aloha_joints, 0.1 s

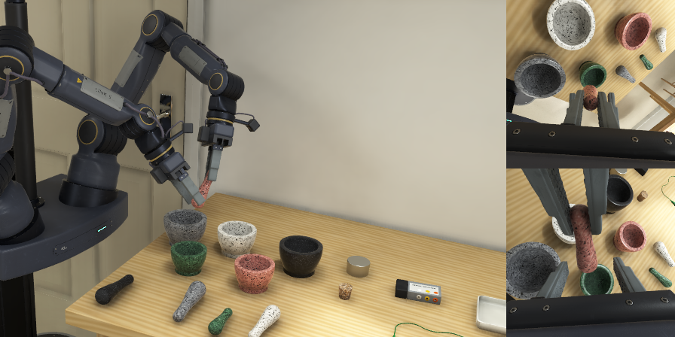R joints -23 29 18 110 -67 33 28, 477 42 160, 55 25 -80, 75 -57 34, 66. L joints -3 22 12 91 -1 60 58, 490 92 206, 11 -42 -90, 68 -63 38, 19. Torso joints 448. Camera 1241 -1147 747, -43 84 -34, 88 48 6
[-0.056, 0.388, 0.203, 1.593, -0.020, 1.039, 1.005, 0.17, -0.408, 0.508, 0.311, 1.917, -1.163, 0.574, 0.490, 0.60, 0.448]

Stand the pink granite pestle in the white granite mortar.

[-0.019, 0.364, 0.169, 1.630, -0.034, 0.954, 0.996, 0.00, -0.394, 0.428, 0.357, 1.940, -1.075, 0.619, 0.421, 0.60, 0.448]
